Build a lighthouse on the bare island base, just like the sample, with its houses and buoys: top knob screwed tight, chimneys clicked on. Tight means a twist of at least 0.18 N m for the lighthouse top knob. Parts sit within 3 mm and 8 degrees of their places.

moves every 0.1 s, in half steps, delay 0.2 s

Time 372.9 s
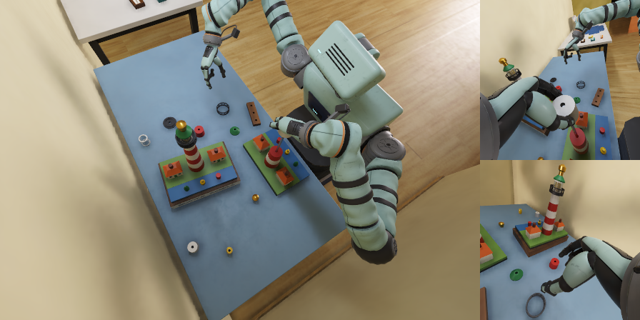C567 R488658395533590472434500425040t513503605i513575606m505537562e533625484 L543639334515588544594500467035t511486604i517439605m503437605e592643254

L503578499e505566494
L503578499e509564495
L502576501e511560496
L502562501e511552501
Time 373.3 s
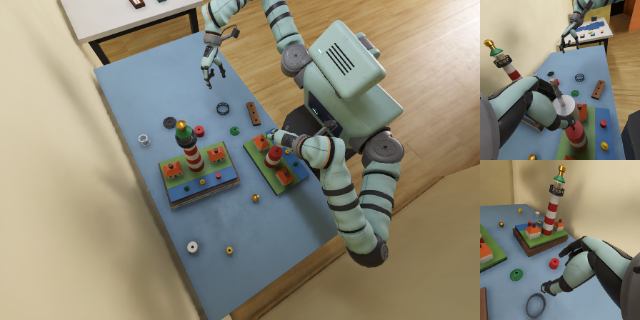C567 R487658395533590472434500425040t513503605i513575606m505537562e533625484 L543655334515588544594500467035t512486604i517439605m503437605e594653253

L504548500
L504534500
L503522499
hold
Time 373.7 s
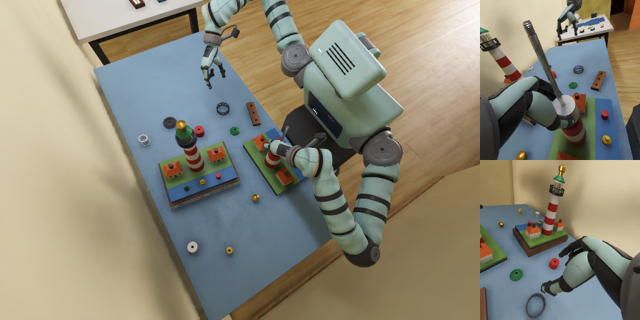C567 R487658395533590472434500425040t513503605i513575606m505537562e533624484 L543670334515588544594500467035t512486604i517439605m503437605e597664252

L502500501
hold
hold
Lt502478494i500515496m501508498
L503498499t500492499i500505499m500503499
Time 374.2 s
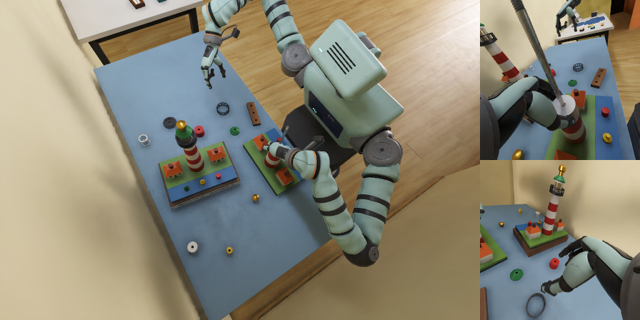C567 R488658395533590472434500425040t513503605i513575606m505537562e533624484 L543673334515588544594500467035t513486605i517439605m503437605e597666252

Lt500501500i500499500m500499500
Lt500501500i499499500
Lt500501500i500498500m500498500
Lt500502500i500498500m500498500
Lt500505500i500494500m500494500
R501500498 L503494499t500509499i500489500m500489500
R493510492498504499500 L499488488t500507500m500491500
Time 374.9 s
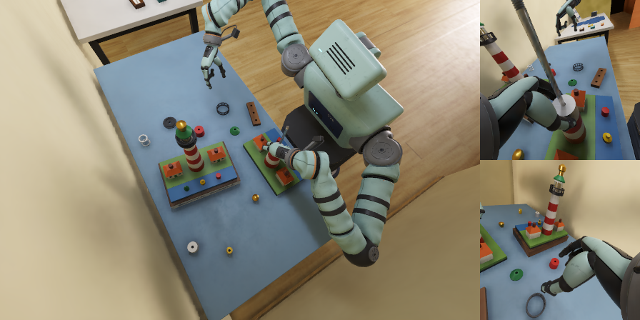C567 R488658395533590472434500425040t513503605i513575606m505537562e533624484 L543673334515588544594500467041t513489605i518436605m503435605e597666252

R482524482498512499500 L494482475t500504500m500496500
R468542469498522499500 L491474463
R458556458496526498500 L492468452500498500500
R455562454495528497500 L508464437498490499500
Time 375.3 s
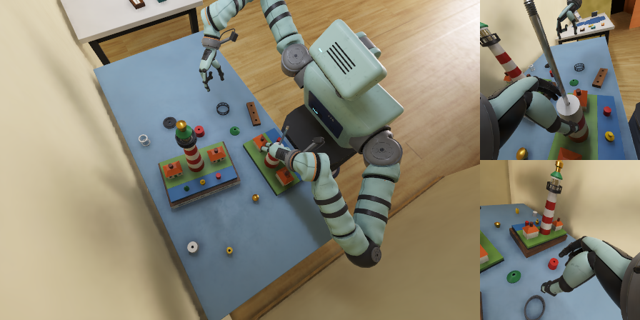C567 R485661393532590470431500428040t513503605i513575606m505537562e530625483 L542671331516588544594500467059t513497604i518426605m503425605e599665251

R455564454496530498500 L526460422497484501500m500499500e570476478
R455562454496532500500 L539460414499480502500
R456562457496530500500 L541460413500478500500
R465560466496524500500 L541460413498478499500
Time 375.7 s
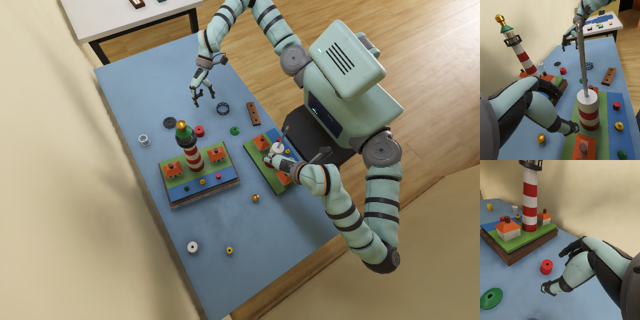C567 R475675383528588461418501443040t513503605i513575606m505537562e519631478 L543664317512589544596500474059t513497604i518425605m503425605e609660248

R476558475497518501500 L541460413498478499500
R486546487499512502500 L543462414498478499500e589468509
R495532496 L546466418498478499500e581472516
R501516498 L549474426498480499500e572484516
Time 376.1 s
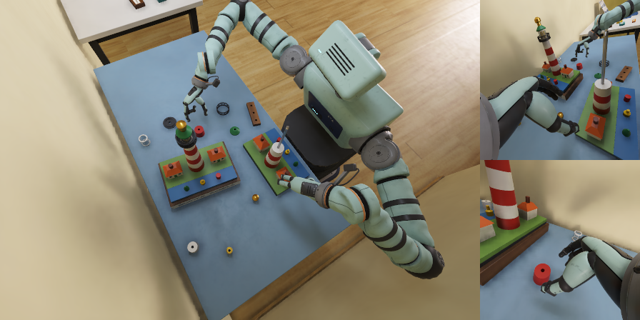C567 R466690374521587454409500460040t513503605i513575606m505537562e508642472 L553654296503589546600500493060t513497604i518425605m503425605e637650247

L551484435498482499500e552512511
L551492444496484498500e535536506
L550498451496484498500i500499500
L548502459499484497500
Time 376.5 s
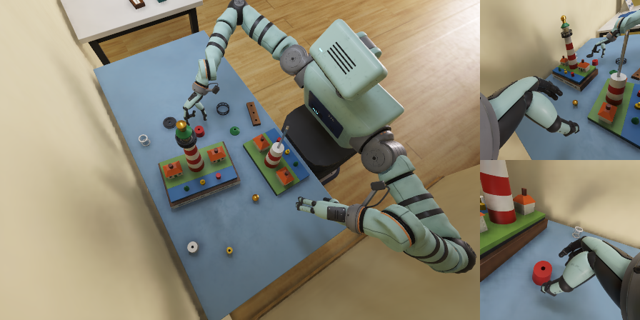C567 R466693374519587454408500461040t512503605i513575606m505537562e507643471 L563650280496589545600501508060t513497604i518425605m503425605e650653250

R501496503 L549504466499486497500
L549506470498488499500
L546508473498490499500
L540508477499492497500
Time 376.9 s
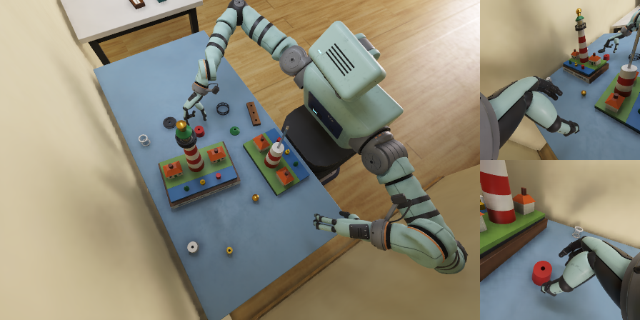C567 R466693374519587454408500461040t513503605i513575606m505537562e507643471 L574650271491590543598501519060t513497604i518424605m503425605e655663252

L532506484499492497500
L519502493
L507500499
hold
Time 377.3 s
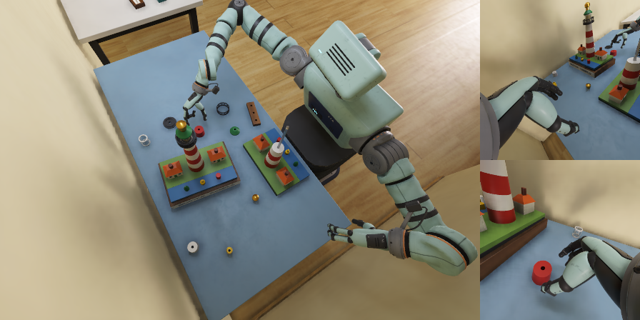C567 R466693374519587454408500461040t512503605i513575606m505537562e507643471 L581652267489590542597500525060t513497604i518424605m503425605e659667254

hold
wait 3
R501498503 L501496503
hold
hold
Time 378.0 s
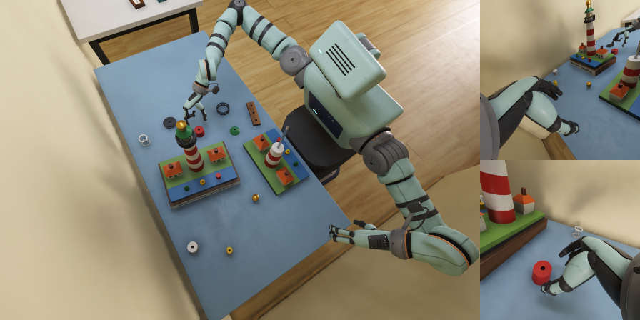C567 R466693374519587454408500461040t512503605i513575606m505537562e507643471 L581653267489590542597500525060t513497604i518424605m503425605e659667254

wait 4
Rt500499500i500501500m500500501
Rt500496500i501505500m500501510
Rt500492500i503509500m499508527
Rt500489499i504511499m498531539
Rt500490498i504508498m499550531
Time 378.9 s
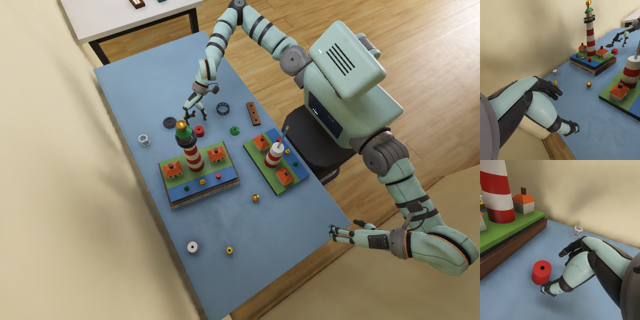C567 R466694374519587454408500461042t513502605i513577606m505536565e507643471 L581653267489590542597500525060t513497604i518424605m503425605e659667254

Rt500494499m499544515
Rm500522502
Rm500509499
hold
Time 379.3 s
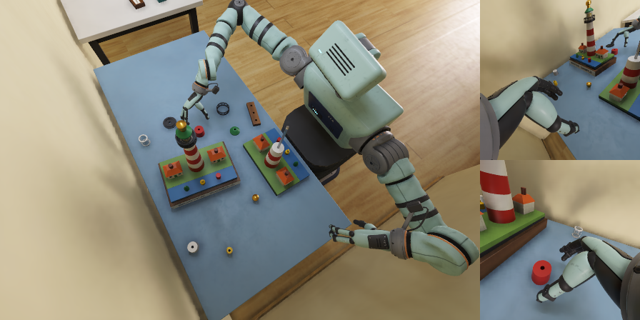C567 R466694374519587454408500461080t512490603i517586605m503580606e507643471 L581653267489590542597500525060t513497604i518424605m503425605e659667254

R503500499t500510501i500497500m500494500
R503508493t500512501i500491500m500488500
R505514489t500513500i500492499m500488500
R508516488t500505500i500494499m500495500
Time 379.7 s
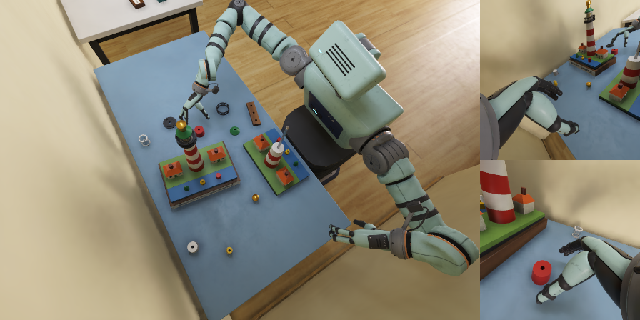C567 R466694374519587454408500461081t512492604i518584606m503587605e507644471 L581652267489590542597500525060t513497604i518424605m503425605e659667254

R509516486t500506500i500499499m500495500
R508516488t500502500m500499500
R508516488t500509500i500496500m500498500
R506514487t500503500i500498500m500498500e489512490
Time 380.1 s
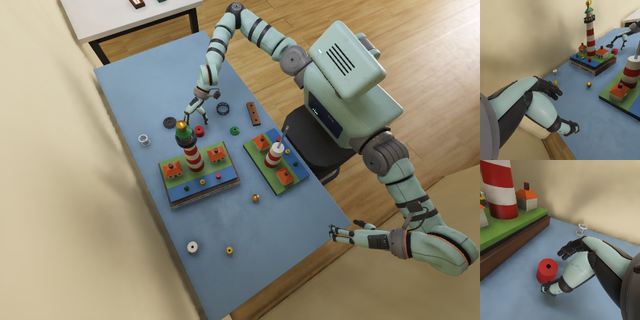C567 R467698371519587454408500461059t513503604i517575605m503576605e505647469 L581653267489590542597500525060t513497604i518424605m503425605e659667254

R504510491t500507500i500493500m500492500
R504504497i500489500m500488500
R504502502
Rt500504500i500495500m500495500
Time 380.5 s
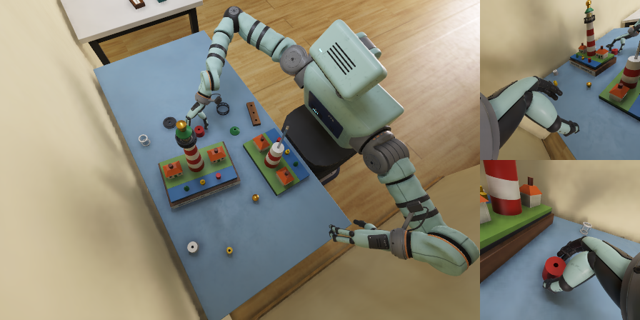C567 R468701368519587454408500461050t513509604i517572605m503572605e503649467 L581652267489590542597500525060t513497604i518424605m503425605e659667254

Ri500498500m500498500
Rt500504500i500496500m500496500
Rt500499500i500494500m500495500
Ri500499500m500498500
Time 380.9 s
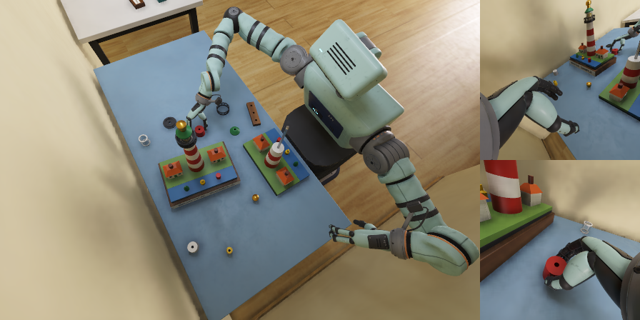C567 R468702368519587454408500461036t513514604i517563606m503562605e503649467 L581653267489590542597500525060t513497604i518424605m503425605e659667254

Rt501512498i500494498m500498499
Rt502525495i500488497m500496498
Rt503531491i500483495m500492497
Rt502528491
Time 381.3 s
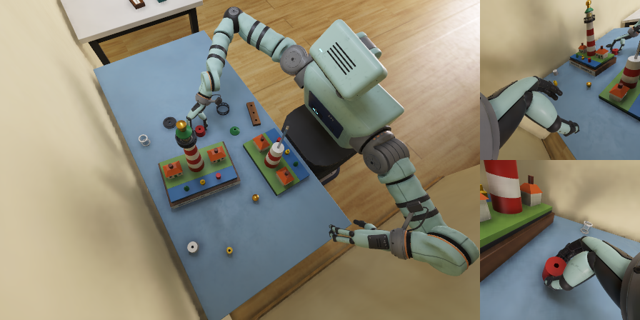C567 R468702368519587454408500461033t513515604i518560605m503560605e503649467 L581653267489590542597500525060t513497604i518424605m503425605e659667254

R502494501t502528491i499480494m500489497
R501476503
R502454501t502520495i498485496m501491498
R512428494498496499500t502519495i499486497
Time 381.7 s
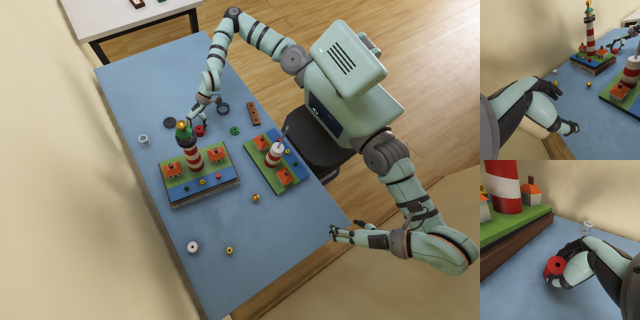C567 R468701368519587454408500461030t513517604i519560605m503561605e503649467 L581653267489590542597500525060t513497604i518424605m503425605e659667254

R523408489498490499500t502520495
R541408479500480500500t501521494i499485496
R559416468500472500500t501524493i498484495m501491497
R568422464500468500500t502527491i498482494m501490496
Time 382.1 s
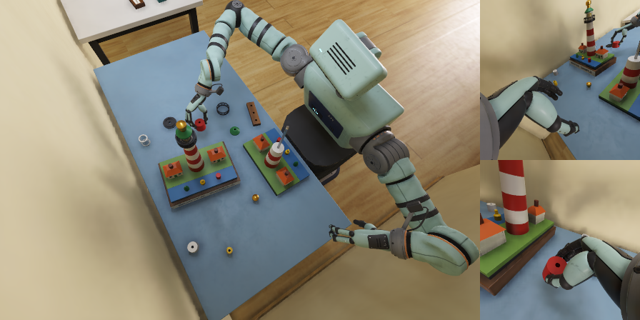C567 R472685366522587455410500456031t513517604i519560606m503560606e505644468 L581652267489590542597500525060t513497604i518424605m503425605e659667254

R571426463500466500500t502528491i499481494m501489496
R572426461501466498500i499482494
R572426461501466498500
R572426461498466499500
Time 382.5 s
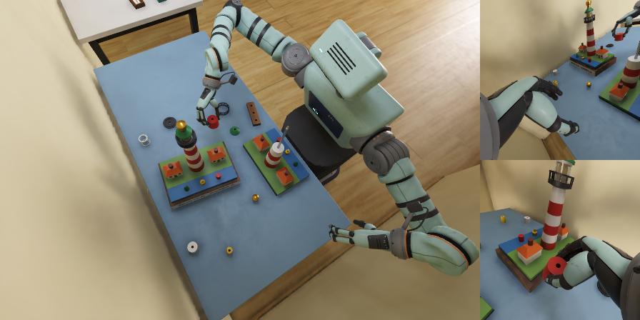C567 R487669358531587462423500436030t513517604i518559605m504560605e503641465 L581653267489590542597500525060t513497604i518424605m503425605e659667254

R572424461498466499500
R572426461500466500500
R572426461500466500500
R572426461498466499500
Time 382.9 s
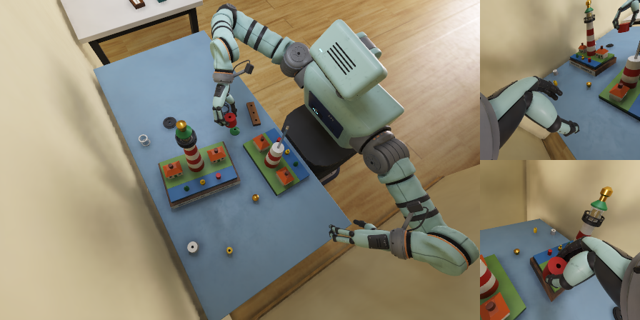C567 R503653350540587471442500419030t513517604i517559605m504560605e497639454 L581653267489590542597500525060t513497604i518424605m503425605e659667254

R572426461498466499500
R572426461498466499500
R571428463498468499500
R572440465500470500500
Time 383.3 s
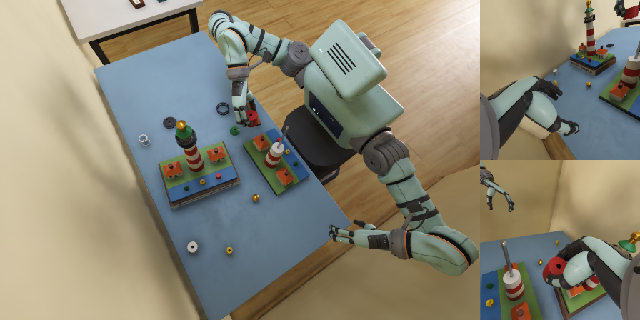C567 R521635341547587484468500405030t513517604i517559605m504560605e491632433 L581653267489590542597500525060t513497604i518424605m503425605e659667254

R566458469500474500500
R549486481498484499500
R529510494498492499500t501525492i500485496m500491497
R513510502t501523494i500487497
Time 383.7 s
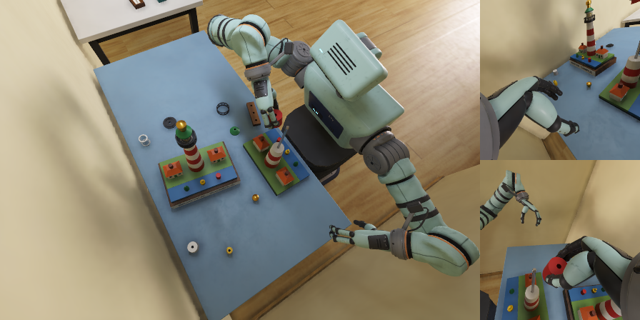C567 R535626334549587494486500401030t513517604i517558605m504560605e492627419 L581653266489590542597500525060t513497604i518424605m503425605e659667254

R503502504t501520495i499489497m500492498
Ri499488497
hold
hold
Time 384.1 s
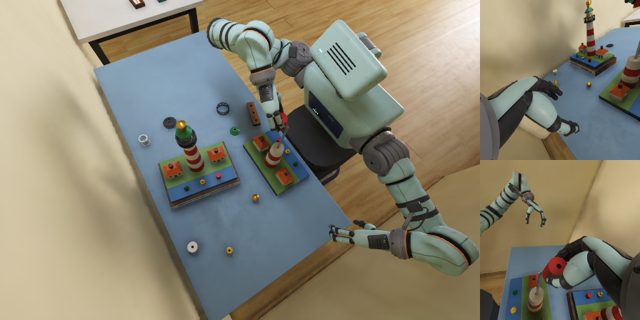C567 R536628334549587494488500401030t513517604i518559605m503560605e492628418 L581653267489590542597500525060t513497604i518424605m503425605e659667254

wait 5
R500498504
hold
hold
hold
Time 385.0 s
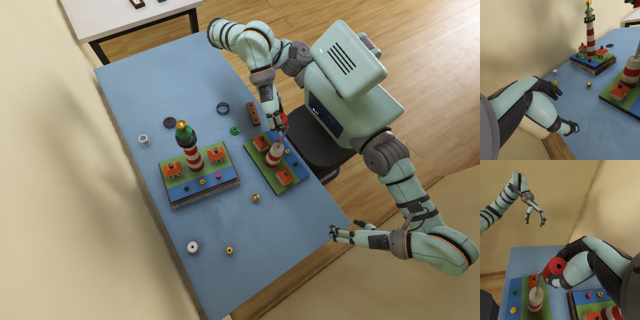C567 R536628334549587494488500401030t513517604i518559605m503560605e492628419 L581653266489590542597500525060t513497604i518424605m503425605e659667254

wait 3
R513498502499500506500
R523498502501500512500
R528498502500500513500
R529498500499500515500
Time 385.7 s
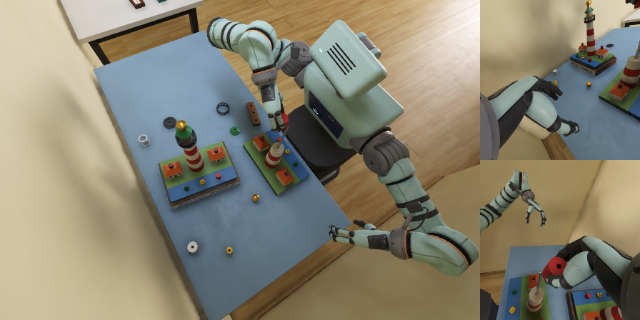C567 R538628334545589494488500401030t513517604i518559605m503560605e493626418 L581653267489590542597500525060t513497604i518424605m503425605e659667254

R524500500499500515500
R519500502501500512500
R512500503
R505504503499500502500
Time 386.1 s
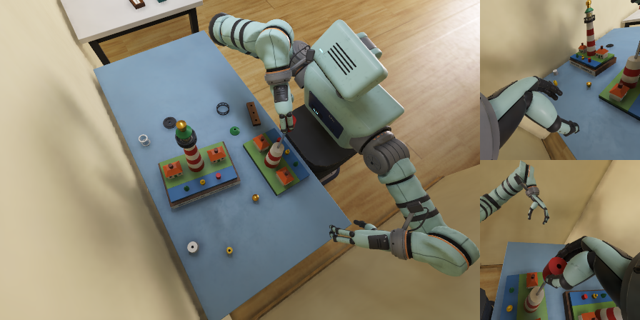C567 R543629333536593494488498401030t513517604i518559605m503560605e494623416 L581653266489590542597500525060t513497604i518424605m503425605e659667254

R503508504
R501508503
R501504503
hold
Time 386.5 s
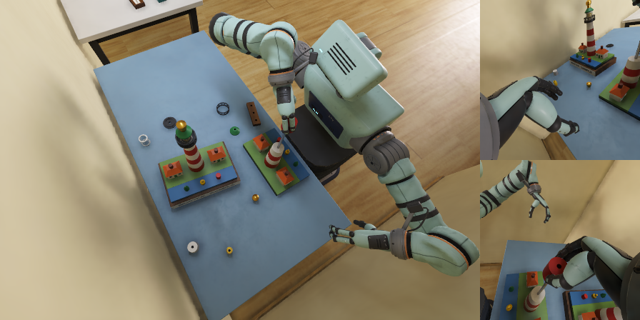C567 R544631333535594494488498401030t513517604i518559605m503560605e494622415 L581653267489590542597500525060t513497604i518424605m503425605e659667254

hold
R500506504
R500516504
R499518502
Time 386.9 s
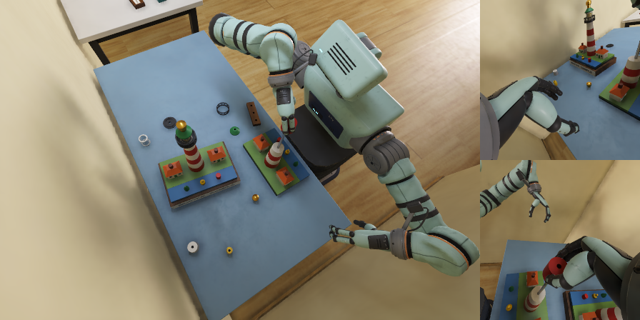C567 R544632333535594494488498401030t513517604i518559605m503560605e494622415 L581653266489590542597500525060t513497604i518424605m503425605e659667254

R499524502
R501538503
R501554503
R501564503
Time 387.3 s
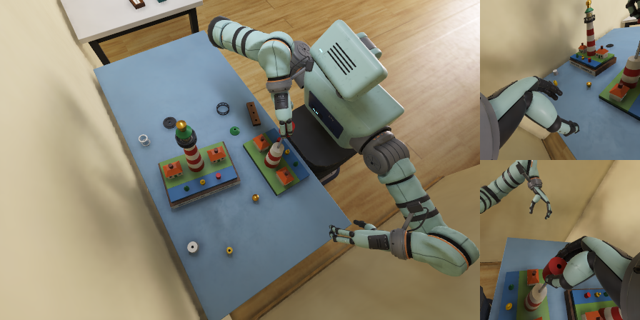C567 R544639333535594494488498401030t513517604i518558605m503560605e492627416 L581653266489590542597500525060t513497604i518424605m503425605e659667254

R501568503
R501566503
R501562503
R501550503
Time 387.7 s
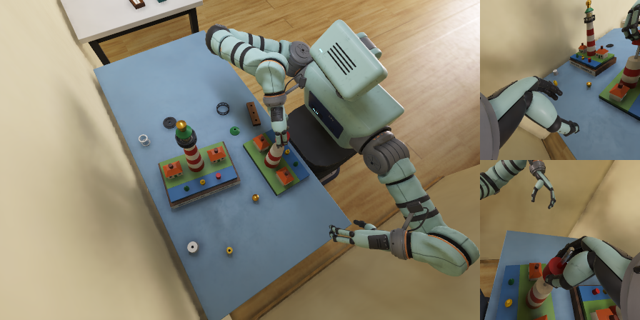C567 R544654333535593494488498401030t513517604i518558605m503560605e490635417 L581653266489590542597500525060t513497604i518424605m503425605e659667254

R501534503t500520495m502491497
R501524503
R501516503
R501506503
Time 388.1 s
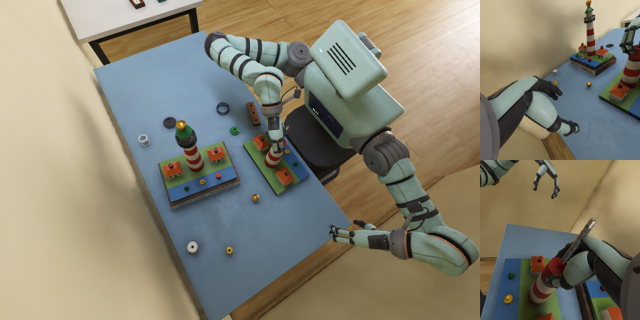C567 R544663333535593494488498401030t512517604i518558605m504560605e489641418 L581653267489590542597500525060t513497604i518424605m503425605e659667254

hold
Rt501523493i498487496m500491497
Rt502526492i498485495m500490496
Rt501521495i499488497m500492498
Rt500507499i500496499m500497499
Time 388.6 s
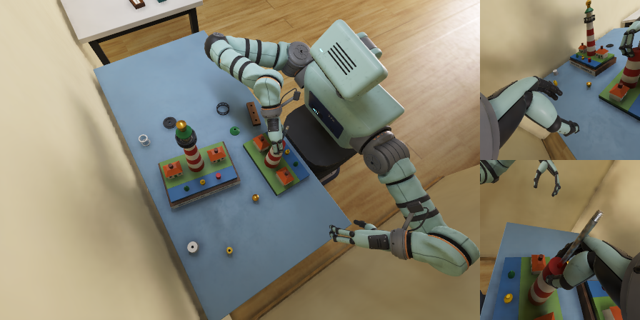C567 R544664333535594494488498401030t512517604i518558605m504560605e488641418 L581653267489590542597500525060t513497604i518424605m503425605e659667254

R501496503t500499500i501501500m500501500
Rt500499500i500501500m501501500
Rt500498500i500502500m501502500
Rt500498500i500502500m500502500
Rt500495500i500507500m500506500
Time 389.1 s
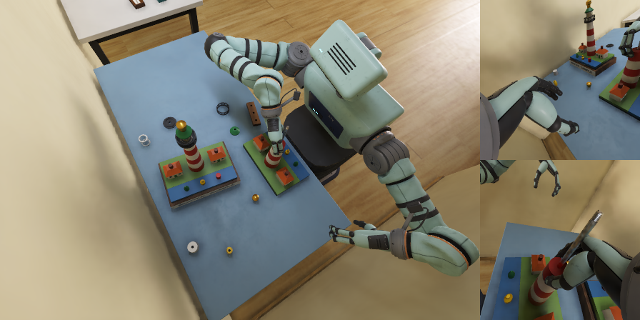C567 R544664333535594494488498401035t512514605i518561605m505563605e488641418 L581653266489590542597500525060t513497604i518424605m503425605e659667254

Rt500491500i500512500m499510500
R498496504t500493500 L499500502
R486488507 L493512497500496500500
R470478508 L485526490498492499500
R455474516500504500500 L477534487498490499500e487528498
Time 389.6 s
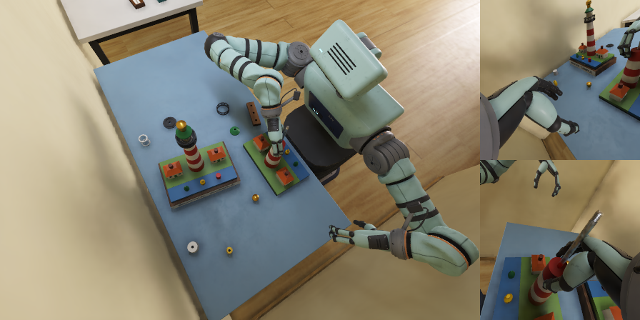C567 R543664333535594494488498401051t512507605i518571606m504571605e488641418 L581653266489590542597500525060t513497604i518424605m503425605e659667254

R443472531500508500500m500501500 L474538485497490501500
R438480557501514498500 L467540485497488501500
R436490578500520496500t500499500i500501500 L463540485498486499500
R437496590500522496500 L457540484498484499500
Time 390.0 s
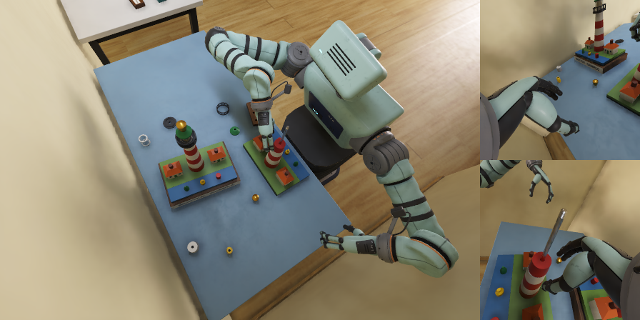C567 R534659337535593493485498401054t512506605i518573605m504573605e489640426 L576661263487590541595500531060t513497604i518424605m503425605e657673254

R437496590501524498500m500501500 L450540483497480501500i500501500e467524495
R438496588501524498500 L440538482497478501500
R436498589500524496500t500499500i500501500m500501500 L431536483497476501500t500499500m500501500
R436498589500524496500 L422532483496472500500e447500486
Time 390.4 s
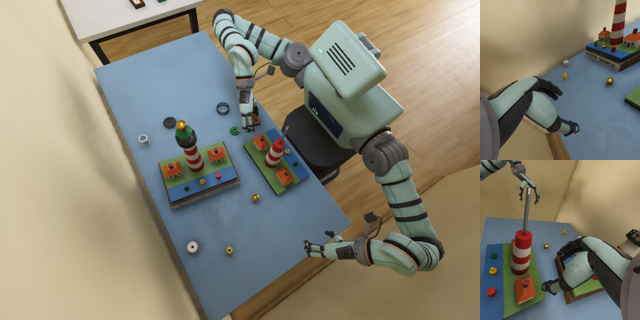C567 R517658357535592486466498406056t512505605i518574605m504574605e499639458 L564672258482591538589499545060t513497604i518425605m503425605e651678253

R437496590500524496500t501498500m500501500 L412526485496470500500e430498484
R437496590502524496500 L404518488497468501500e415494484
R439496586501524498500t500499500i499501500m500501500 L399510490497468501500e401496489
R443496579499522497500 L395506492497466501500e392500495
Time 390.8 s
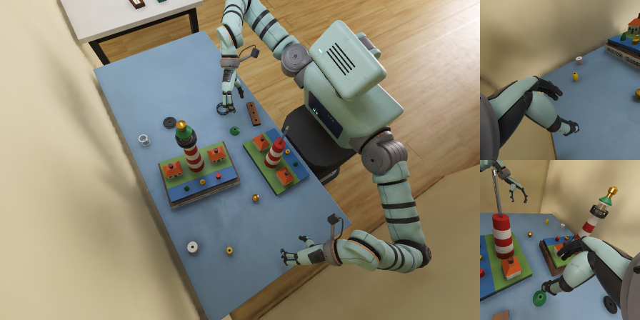C567 R503658376536591478450499414058t513504605i518574605m504575605e520629478 L546679254476592532579499562058t513496604i518425605m503425605e637676249

R448496573499518497500i500501500 L394502494498466504500e387504506
R463498555501514498500e525496512 L395502497498468504500e386508517
R478496536500510500500 L394504499498468504500t500499500i500501500
R490498517 L396506499500468504500
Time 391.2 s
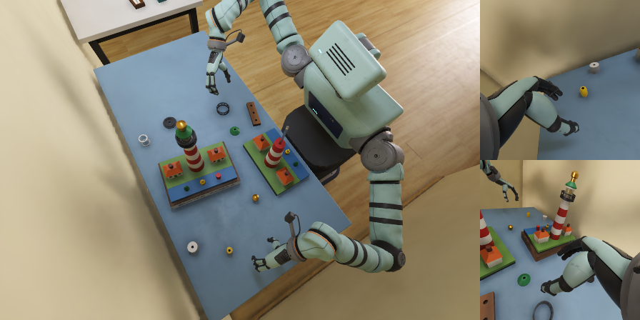C567 R491658390534590473438500422059t513503605i517575605m504575605e531624482 L525681251470592526563499577058t513496604i518425605m503425605e619676249

R499498506502502501500 L397508502501468507500t500499500
L398512505501468512500m500501500
L401514508502470514500
L412522509503474512500
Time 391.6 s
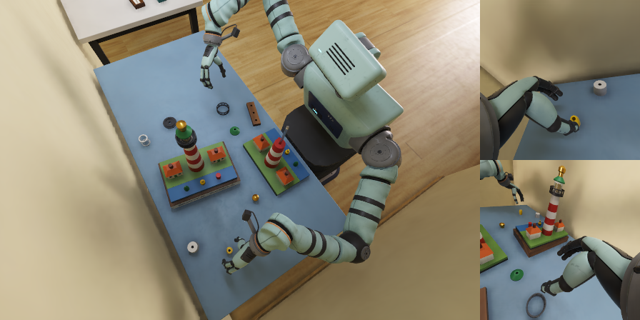C567 R488658395533590471434500425059t513503605i518575605m504575605e534623484 L501683250464591519544499590057t513495604i518426605m503425605e595676255

L428530508501478512500
L456534504500486509500
R503496499 L484530501
L498518499
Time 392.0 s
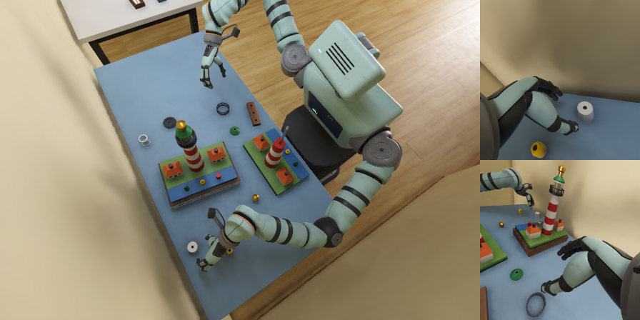C567 R488658395533590471434500425059t513503605i518575605m504575605e534623484 L481689252454588513526500597057t513495604i518426605m503426605e578676266

L503504499499498502500
hold
hold
hold
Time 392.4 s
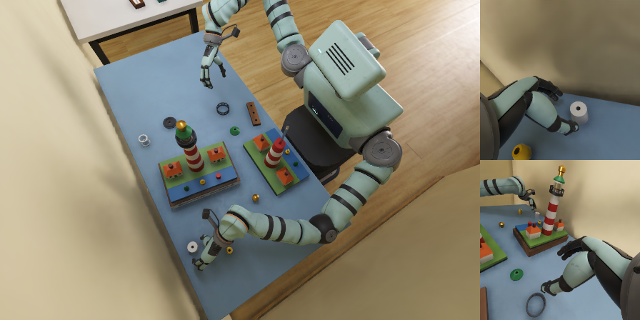C567 R488658395533590471434500425059t513503605i518575605m504575605e534623484 L478694252452587511523500597057t513495604i518426605m503426605e577678267

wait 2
R504496497
R506496496 L504496497
hold
L504496500
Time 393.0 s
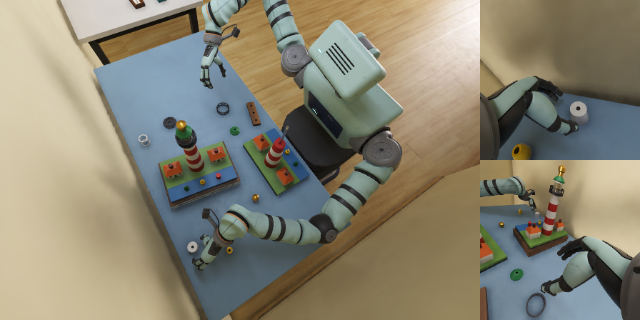C567 R488658395533590471434500425059t513503605i518575605m504575605e534623483 L478694252451587511523500597057t513495604i518426605m503426605e577678267

hold
hold
hold
hold
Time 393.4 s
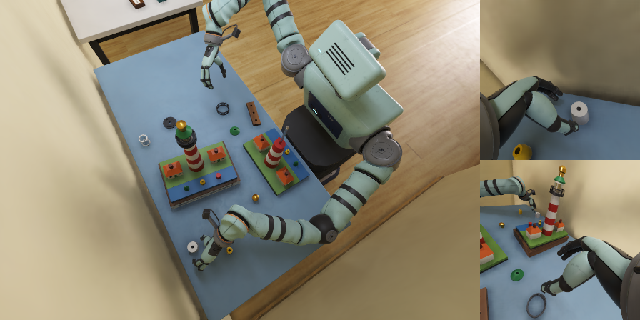C567 R488658395533590471434500425059t513503605i518575605m504575605e534623483 L478693251451587511523500597057t513495604i518426605m503426605e577678267

hold
L488514506t500498500i500501500
L476532509t500492500i500505500m500503500
L475534510t500498500i500502500m500502500
L480528510t500494500i500507500m500507500
L488516506t500491500i500511500m500512500
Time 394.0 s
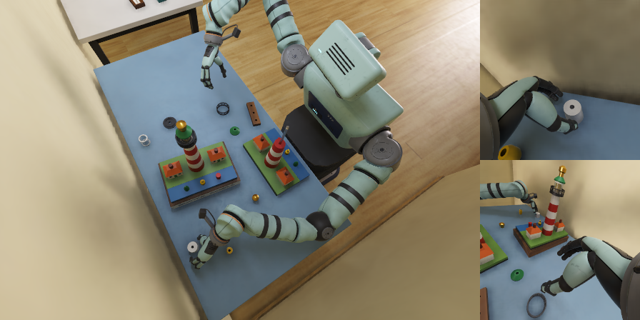C567 R488658395533590471434500425059t513503605i518575605m504575605e534623483 L474699253452587511523500597050t513491604i518429605m503428605e574679270

L500504500502500501500t500497500i500503500m500503500
L504500500t500489499i500506500m500502500
Lt499500500i500502500m500502500
Lt500497500i500505500m500505500
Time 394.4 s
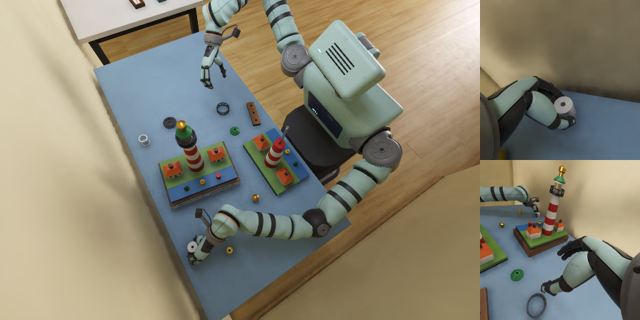C567 R488658395533590471434500425059t513503605i518575605m504575605e534623484 L472702253451587512523500597037t513484604i518436605m503435605e573680272

Lt500497500i500501500m500505500
Lm500505500
Lt500499500i500502500m500501500
Lt501488498i500510498m500503499
